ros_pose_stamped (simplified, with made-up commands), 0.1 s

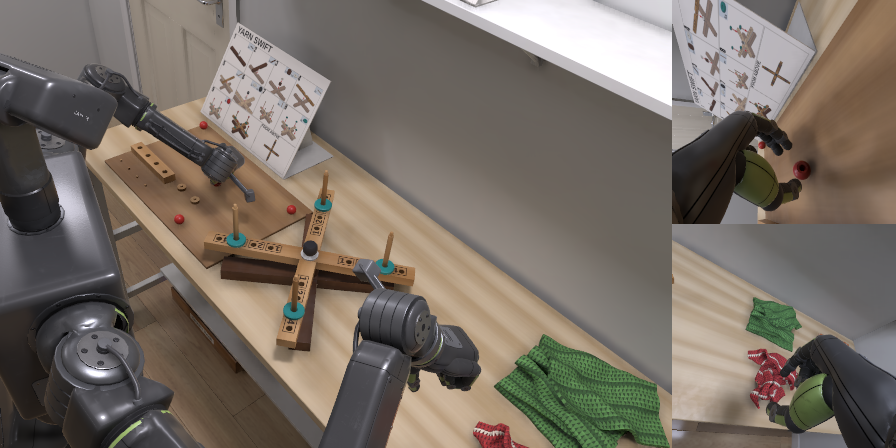R 460 -341 320, -1 0 -100, 100 -4 -1, 22, tips 15 21 124, 15 73 125, 7 44 74, -9 40 66, -21 39 59. L 434 532 49, -24 54 -81, -84 -53 -11, 38, tips 14 -20 124, 23 -73 126, 7 -74 125, -10 -40 66, -22 -39 60. Base. Camera 74 -659 1023, 39 63 -67, 89 -45 9
right_pose: {position: {x: 0.4601, y: -0.3413, z: 0.3196}, orientation: {x: -0.721, y: -0.693, z: 0.003, w: 0.002}}
right_gripper: {position: 0.0220}
right_thumb: {thumb_x: 0.0149, thumb_y: 0.0212, thumb_z: 0.1243}
right_index: {index_x: 0.0153, index_y: 0.0725, index_z: 0.1254}
right_middle: {middle_x: 0.0066, middle_y: 0.0440, middle_z: 0.0738}
right_ring: {ring_x: -0.0095, ring_y: 0.0398, ring_z: 0.0660}
right_little: {little_x: -0.0213, little_y: 0.0388, little_z: 0.0594}
left_pose: {position: {x: 0.4335, y: 0.5316, z: 0.0486}, orientation: {x: -0.841, y: 0.442, z: 0.243, w: 0.195}}
left_gripper: {position: 0.0380}
left_thumb: {thumb_x: 0.0144, thumb_y: -0.0203, thumb_z: 0.1239}
left_index: {index_x: 0.0234, index_y: -0.0730, index_z: 0.1256}
left_middle: {middle_x: 0.0066, middle_y: -0.0737, middle_z: 0.1252}
left_ring: {ring_x: -0.0097, ring_y: -0.0401, ring_z: 0.0659}
left_little: {little_x: -0.0216, little_y: -0.0387, little_z: 0.0598}
base: {forward: 0.0000, left: 0.0000, turn_left: 0.000}

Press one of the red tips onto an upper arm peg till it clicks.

right_pose: {position: {x: 0.4599, y: -0.3414, z: 0.3197}, orientation: {x: -0.721, y: -0.693, z: 0.002, w: 0.003}}
right_gripper: {position: 0.0216}
right_thumb: {thumb_x: 0.0155, thumb_y: 0.0216, thumb_z: 0.1244}
right_index: {index_x: 0.0152, index_y: 0.0727, index_z: 0.1254}
right_middle: {middle_x: 0.0066, middle_y: 0.0441, middle_z: 0.0737}
right_ring: {ring_x: -0.0095, ring_y: 0.0398, ring_z: 0.0661}
right_little: {little_x: -0.0215, little_y: 0.0389, little_z: 0.0588}
left_pose: {position: {x: 0.4312, y: 0.5351, z: 0.0548}, orientation: {x: -0.844, y: 0.476, z: 0.192, w: 0.155}}
left_gripper: {position: 0.0378}
left_thumb: {thumb_x: 0.0145, thumb_y: -0.0203, thumb_z: 0.1238}
left_index: {index_x: 0.0234, index_y: -0.0729, index_z: 0.1248}
left_middle: {middle_x: 0.0065, middle_y: -0.0737, middle_z: 0.1252}
left_ring: {ring_x: -0.0097, ring_y: -0.0401, ring_z: 0.0660}
left_little: {little_x: -0.0214, little_y: -0.0387, little_z: 0.0599}
base: {forward: 0.0000, left: -0.0001, turn_left: 0.000}
